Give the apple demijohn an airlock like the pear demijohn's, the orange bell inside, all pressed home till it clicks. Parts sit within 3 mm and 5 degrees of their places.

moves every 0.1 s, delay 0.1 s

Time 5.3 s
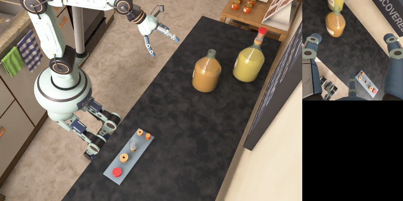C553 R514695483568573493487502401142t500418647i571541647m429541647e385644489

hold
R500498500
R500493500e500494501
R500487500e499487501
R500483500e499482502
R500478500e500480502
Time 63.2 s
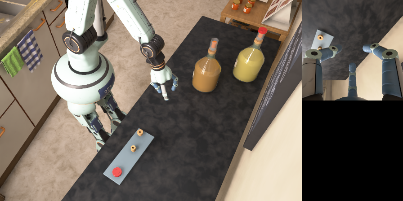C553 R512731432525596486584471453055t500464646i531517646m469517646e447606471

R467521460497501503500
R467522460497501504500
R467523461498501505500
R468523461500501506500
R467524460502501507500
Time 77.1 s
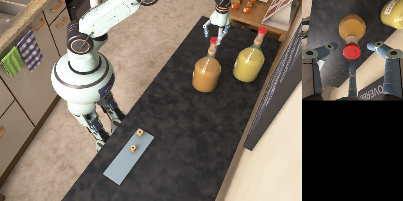C553 R579709510500600494587497450075t500454647i539522647m461523647e492637499

R485466498502500484500
R481472498502500482500
R478476498502499482500
R476479498502499483500
R477482497501500488500
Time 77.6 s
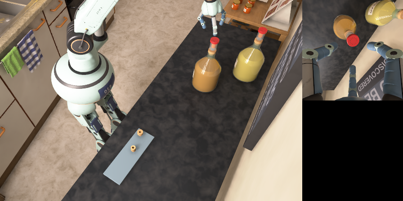C553 R571694509530595498582473450075t500454647i539522647m461523647e465613494

R481486498501500493500
R490492499
R497497500
R500500500
hold
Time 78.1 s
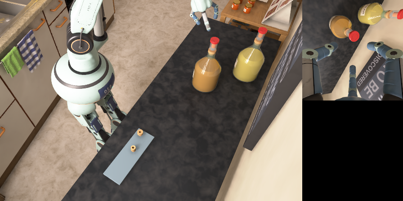C553 R564688508539592499579465450075t500454647i539522647m461523647e457609492

hold
hold
hold
R500500500
hold
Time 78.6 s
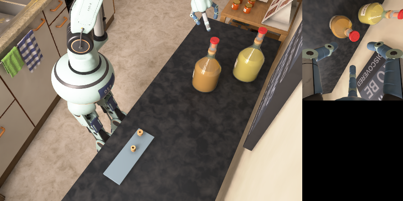C553 R564688508539592499580465450075t500454647i539522647m461523647e457609492

hold
hold
hold
hold
hold
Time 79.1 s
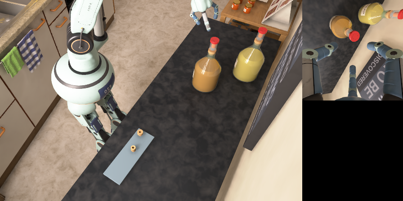C553 R564688508539592499580465450075t500454647i539522647m461523647e457609492

done
